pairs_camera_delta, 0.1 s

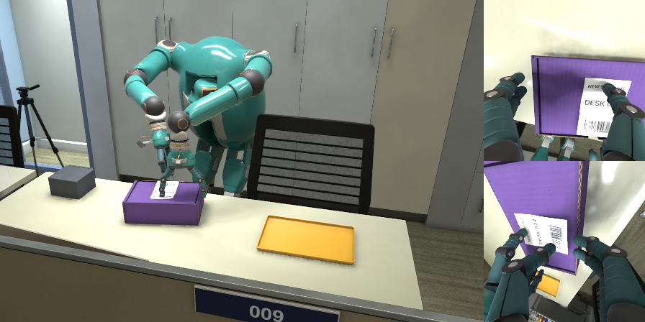R -262 41 1478, 18 98 6, 3 -7 100, 26, tips 0 -22 145, 12 21 146, -12 21 147. L -193 104 1390, 2 96 26, -100 1 3, 120, tips 0 69 146, 12 -68 147, -12 -68 146. Base. Camera 762, 2 -91 -41

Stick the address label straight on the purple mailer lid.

R: position x=-14 y=-9 z=+1 rotation rx=-0.5 ry=-2.6 rz=-0.3 grip=+1 thumb thumb_x=+0 thumb_y=+0 thumb_z=+0 index index_x=+0 index_y=+0 index_z=+0 middle middle_x=+0 middle_y=+0 middle_z=+0 | L: position x=+2 y=-12 z=-2 rotation rx=+0.2 ry=+0.6 rz=-1.5 grip=-3 thumb thumb_x=+0 thumb_y=-3 thumb_z=+1 index index_x=+0 index_y=+0 index_z=+0 middle middle_x=+0 middle_y=+0 middle_z=+0 | base forward=+0 left=+0 turn_left=+0.0
